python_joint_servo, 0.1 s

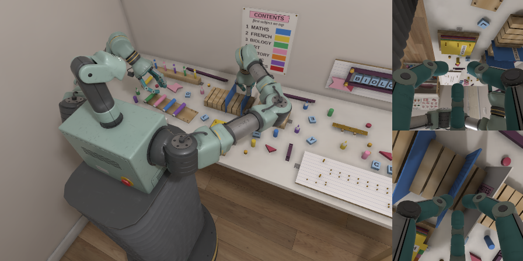R joints 80 34 -73 83 -144 108 -78, 626 -207 149, 24 2 -97, 0 -100 -2, 15, tips 0 -15 147, 13 8 147, -14 8 146. L joints 66 45 -40 131 -115 109 83, 381 109 271, 6 -57 -82, 82 50 -29, 29, tips 0 23 147, 19 -11 147, -20 -11 147. Torso joints 366. Base. Camera -271 -497 996, 52 37 -77, 46 -88 -10
right.servo_j([1.388, 0.587, -1.279, 1.447, -2.510, 1.885, -1.363])
right.gripper.move(0.015)
right.move_thumb(0.000, -0.015, 0.147)
right.move_index(0.013, 0.008, 0.147)
right.move_middle(-0.014, 0.008, 0.146)
left.servo_j([1.159, 0.784, -0.701, 2.291, -2.014, 1.911, 1.448])
left.gripper.move(0.029)
left.move_thumb(0.000, 0.023, 0.147)
left.move_index(0.019, -0.011, 0.147)
left.move_middle(-0.020, -0.011, 0.147)
torso.move(0.366)
base.move(0.000, 0.000, 0.000)

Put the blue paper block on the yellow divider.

right.servo_j([1.341, 0.555, -1.294, 1.392, -2.547, 1.830, -1.358])
right.gripper.move(0.016)
right.move_thumb(0.000, -0.016, 0.147)
left.servo_j([1.157, 0.784, -0.700, 2.292, -2.014, 1.909, 1.448])
left.gripper.move(0.030)
left.move_index(0.020, -0.011, 0.147)
left.move_middle(-0.020, -0.012, 0.147)
